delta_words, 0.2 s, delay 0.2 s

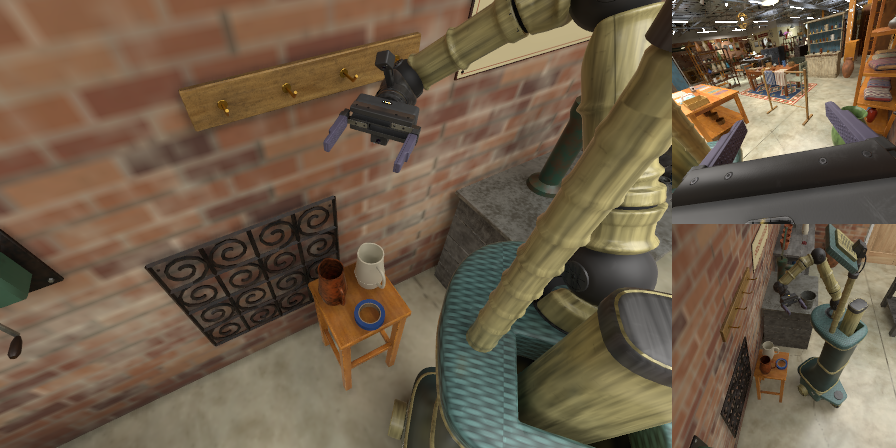R 29 307 425, -43 10 -90, -90 -7 43, 110. Camera 1706, -4 75 66, 100 5 0

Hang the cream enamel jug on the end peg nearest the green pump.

R right 5 down 95 away 40 tipaway 4 cw 8 tipright 5
